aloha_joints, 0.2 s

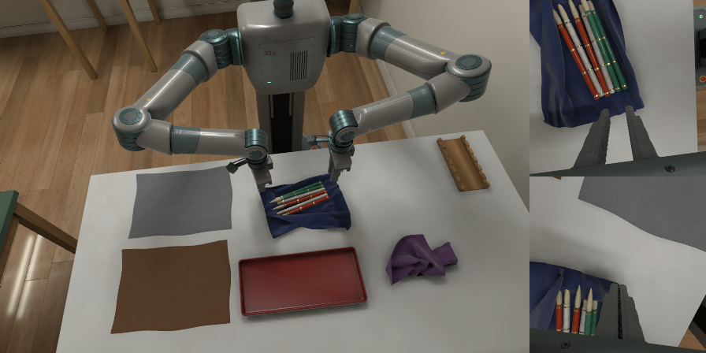R joints 100 37 -103 123 -87 80 -17, 494 -143 915, 0 0 -100, -98 -21 0, 2. L joints 107 31 -106 120 99 -77 -3, 497 107 952, 0 0 -100, -100 0 0, 26. Torso joints 664. Base. Camera 1057 -133 1934, -51 1 -86, 11 99 -6
[1.875, 0.539, -1.852, 2.102, 1.733, -1.338, -0.059, 0.20, 1.739, 0.641, -1.793, 2.145, -1.526, 1.397, -0.298, 0.01, 0.664, 0.000, 0.000, 0.000]

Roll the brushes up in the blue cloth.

[1.875, 0.539, -1.852, 2.102, 1.733, -1.338, -0.059, 0.20, 1.737, 0.651, -1.795, 2.163, -1.532, 1.396, -0.289, 0.00, 0.664, 0.000, 0.000, 0.000]
